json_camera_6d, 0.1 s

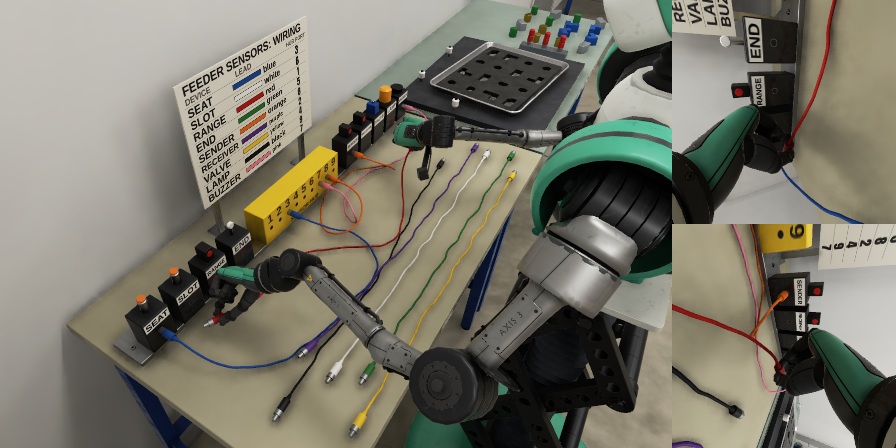R 208 -212 1323, 33 7 94, -89 -30 33, 2, tips 15 35 125, 16 60 126, 7 44 63, -10 43 56, -22 42 51. L -225 178 953, -57 81 16, 59 53 -60, 3, tips 15 -34 124, 16 -59 126, 7 -45 63, -10 -43 56, -22 -42 51. Base. Camera 840, -1 -73 -69
{"right": {"position": [0.208, -0.212, 1.323], "rotation": [-0.309, 0.951, 0.032, -0.894, -0.302, 0.333], "gripper": 0.002, "thumb": [0.015, 0.035, 0.125], "index": [0.016, 0.060, 0.126], "middle": [0.007, 0.044, 0.063], "ring": [-0.010, 0.043, 0.056], "little": [-0.022, 0.042, 0.051]}, "left": {"position": [-0.225, 0.178, 0.953], "rotation": [0.575, 0.246, 0.780, 0.591, 0.534, -0.604], "gripper": 0.003, "thumb": [0.015, -0.034, 0.124], "index": [0.016, -0.059, 0.126], "middle": [0.007, -0.045, 0.063], "ring": [-0.010, -0.043, 0.056], "little": [-0.022, -0.042, 0.051]}, "base": [0.000, 0.000, 0.000]}

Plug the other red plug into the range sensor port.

{"right": {"position": [0.172, -0.187, 1.290], "rotation": [-0.195, 0.981, 0.002, -0.955, -0.190, 0.227], "gripper": 0.000, "thumb": [0.015, 0.046, 0.122], "index": [0.017, 0.049, 0.123], "middle": [0.007, 0.044, 0.063], "ring": [-0.010, 0.043, 0.056], "little": [-0.021, 0.042, 0.051]}, "left": {"position": [-0.222, 0.169, 0.955], "rotation": [0.631, 0.305, 0.713, 0.473, 0.577, -0.666], "gripper": 0.000, "thumb": [0.016, -0.042, 0.122], "index": [0.017, -0.051, 0.123], "middle": [0.006, -0.045, 0.063], "ring": [-0.011, -0.042, 0.056], "little": [-0.021, -0.041, 0.051]}, "base": [0.000, 0.000, 0.000]}
